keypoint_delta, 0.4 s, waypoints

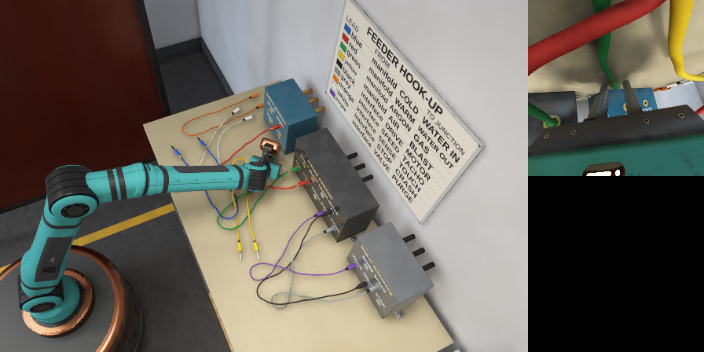R 62 1332 896, 28 65 71, -93 -1 37, 26. Camera 1352, 2 85 53, 100 -3 0

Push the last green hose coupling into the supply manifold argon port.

R500502499501501501501501501
